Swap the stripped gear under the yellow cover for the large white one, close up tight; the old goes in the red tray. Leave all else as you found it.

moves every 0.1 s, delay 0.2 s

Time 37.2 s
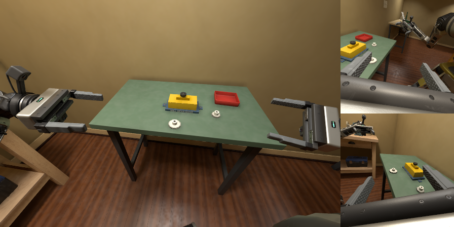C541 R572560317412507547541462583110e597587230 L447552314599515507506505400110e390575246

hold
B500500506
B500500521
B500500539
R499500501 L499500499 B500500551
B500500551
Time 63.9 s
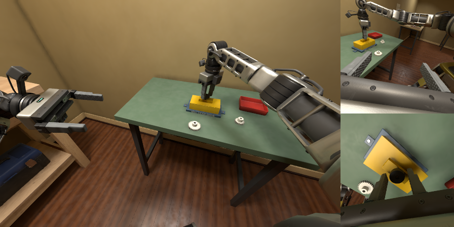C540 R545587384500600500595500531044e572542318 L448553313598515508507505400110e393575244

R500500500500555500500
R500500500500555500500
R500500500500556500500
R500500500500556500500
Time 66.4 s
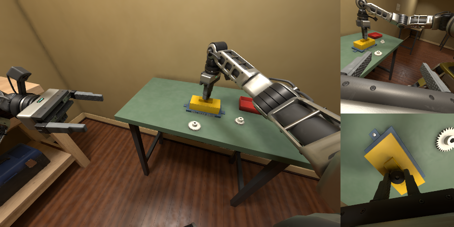C540 R549586386500600500457500410030e573547320 L452553318599515507506505400110e395575249

R500498500500445500500
R500498500500444500500
R500498500500444500500
R500498500500444500500
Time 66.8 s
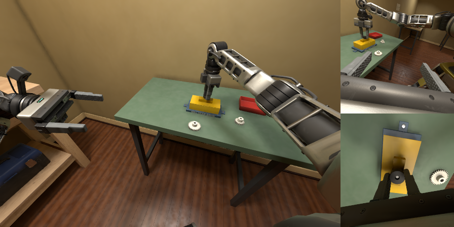C540 R545587383500600500538500407030e571545317 L448553313598515508507505400110e393575244

R500498500500444500500
R500498500500444500500
R500498500500444500500
R500498500500444500500
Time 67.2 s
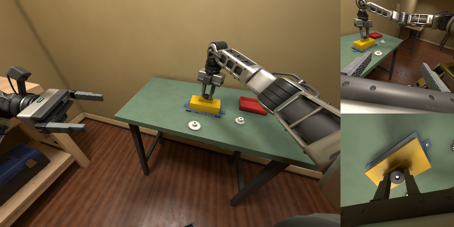C540 R549586386500600500589500454030e575543320 L452553318599515507506505400110e395575249

R500498500500445500500
R500498500500445500500e500500499
R500498500500444500500
R500498500501444500500
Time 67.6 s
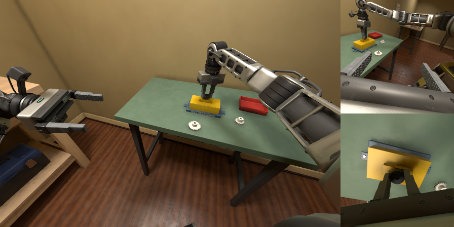C540 R549586386500600500594500533030e575542320 L452553318599515507506505400110e395575249

R501498500501444500500
R501498500500444500500
R501498500500444499500
R501498500501444499500
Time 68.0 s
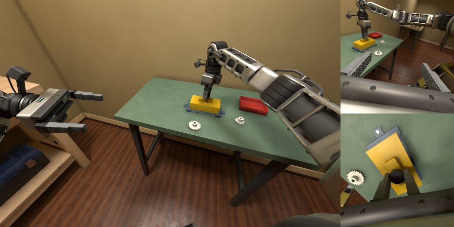C540 R545587383500600500538500592030e573541318 L448553313598515508507505400110e393575244

R501498500500444500500
R501498500500445500500
R501498500501445500500
R501498500500444500500
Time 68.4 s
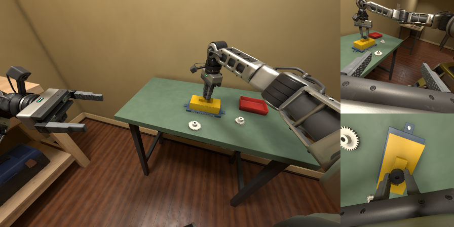C540 R545587383500600500458500591030e573540317 L448553313598515508507505400110e393575244

R501498500500444500500
R501498501501444500500
R500498501501444500500
R500498501501457500500
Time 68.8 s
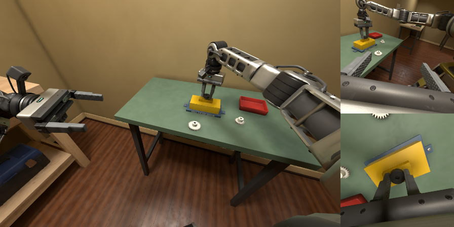C540 R545586383500600500405500531030e574539318 L448553313598515508507505400110e393575244

R500498501500479500500
R500498501500494500500
hold
hold
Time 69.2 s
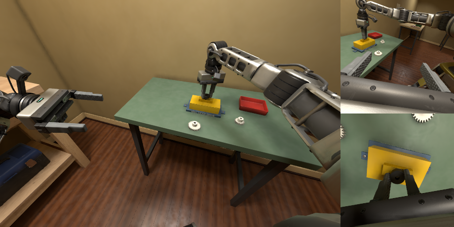C540 R545586383500600499402500482030e573539318 L448553313598515508507505400110e393575244

R500500500500500500500
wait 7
R500500500500500500514
hold
hold
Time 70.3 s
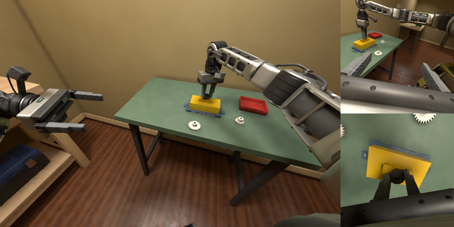C540 R545586383500600499402500481044e573539318 L448553313598515508507505400110e393575244

hold
R500500500500506500500
R500499500501526500500
R500498500501545500500
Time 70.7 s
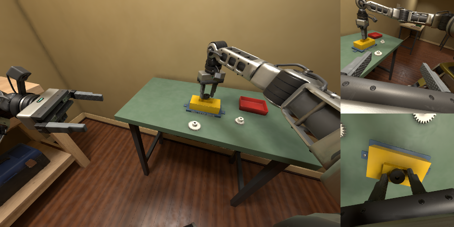C540 R545586383500600499401500485044e573539318 L448553313598515508507505400110e393575244

R500499500500554500500
R500500500500556500500
R500501500500556500500
R501500500500556500500
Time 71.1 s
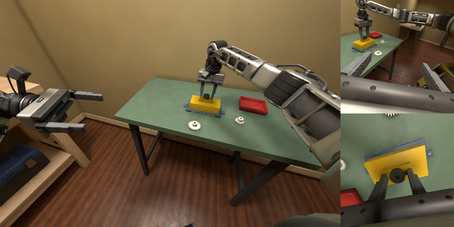C540 R545586383500600500416500554044e574539318 L448553314598515508507505400110e393575244

R500500501500556500500
R500500501500555500500
R500500500500555500500
R500500499500556500500
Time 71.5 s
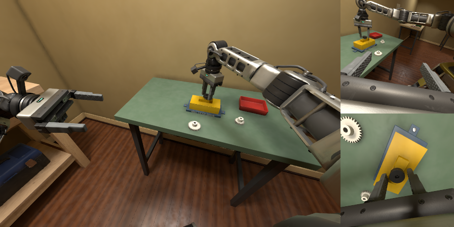C540 R545586384500600500483500598044e573540318 L448553313598515508507505400110e393575244

R499500500500556500500
R500501500500556500500
R500501500500555500500
R500500500500555500500
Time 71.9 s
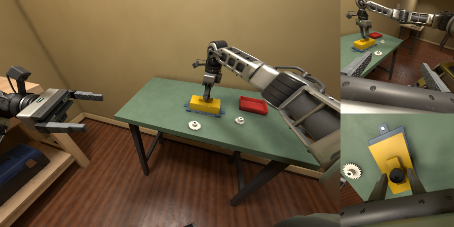C540 R545586384500600500561500580044e573540318 L448553313598515508507505400110e393575244

R500500500500556500500
R500500500500556500500
R500500500500556500500e498507499
R499500500500556500500
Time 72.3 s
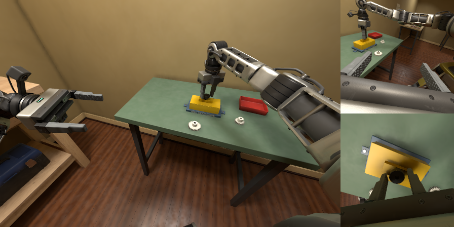C540 R545586384500600500600500500044e573541318 L449553313598515508507505400110e393575244

R500501500500556500500
R500500500500555500500
R500500500500555499500
R500500500500556499500
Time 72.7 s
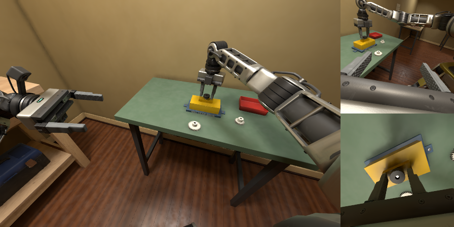C540 R545586383500600500575500434044e572544317 L449553313598515508507505400110e393575244

R500500500500556500500
R500500500500556500500
R500500500500556500500
R500501500500556500500
